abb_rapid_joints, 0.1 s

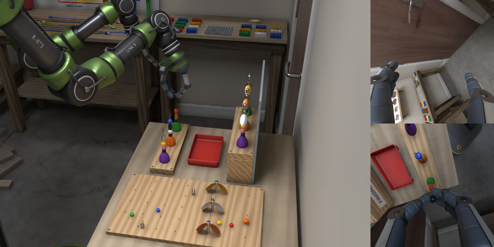R joints -28 24 84 -36 -96 -111, 582 -15 159, -3 4 -100, -66 75 5, 5, tips 0 -12 145, 12 7 146, -12 13 147. L joints 0 9 109 0 -102 0, 642 222 226, 83 0 -56, -56 0 -83, 126, tips 0 75 145, 12 -74 147, -12 -74 147. Torso joints 778. Base. Camera 126 -1176 826, 33 78 -53, 92 -40 -1
T_ROB_R: MoveAbsJ [-28.4,23.7,83.8,-36.2,-96.2,-110.8], vmax, fine, tool0;
T_ROB_R: g_MoveTo 5.3;
T_ROB_R: Set_thumb [0.0,-12.3,145.2];
T_ROB_R: Set_index [11.5,6.8,145.8];
T_ROB_R: Set_middle [-11.5,13.4,147.2];
T_ROB_L: MoveAbsJ [0.1,8.7,109.5,0.1,-102.3,-0.1], vmax, fine, tool0;
T_ROB_L: g_MoveTo 126.1;
T_ROB_L: Set_thumb [0.0,75.2,145.4];
T_ROB_L: Set_index [11.5,-74.1,146.5];
T_ROB_L: Set_middle [-11.5,-74.1,146.5];
Set_torso [778.4];
Set_base [0.0,0.0,0.0];

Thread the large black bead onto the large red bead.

T_ROB_R: MoveAbsJ [-28.4,23.5,82.4,-36.1,-94.9,-109.9], vmax, fine, tool0;
T_ROB_R: g_MoveTo 2.0;
T_ROB_R: Set_thumb [0.0,-9.8,144.9];
T_ROB_R: Set_index [11.5,6.9,145.7];
T_ROB_R: Set_middle [-11.5,10.1,146.2];
Set_base [0.0,0.1,0.0];
